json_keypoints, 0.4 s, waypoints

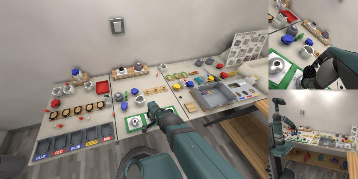R 94 402 115, 0 0 -100, 12 99 0, 23, tips 15 19 124, 15 70 126, 7 44 63. Base. Head 76 55. Camera -43 243 633, 14 56 -82, 97 -24 0
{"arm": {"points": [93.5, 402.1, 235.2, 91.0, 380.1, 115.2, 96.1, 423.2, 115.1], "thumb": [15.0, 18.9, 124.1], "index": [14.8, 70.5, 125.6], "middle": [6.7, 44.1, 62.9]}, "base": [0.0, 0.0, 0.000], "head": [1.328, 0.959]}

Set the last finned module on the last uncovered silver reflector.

{"arm": {"points": [93.4, 402.2, 235.2, 91.9, 387.6, 115.3, 95.3, 415.8, 115.2], "thumb": [15.9, 26.7, 123.0], "index": [15.9, 60.7, 123.2], "middle": [6.7, 44.1, 62.8]}, "base": [-44.7, -0.1, 0.004]}
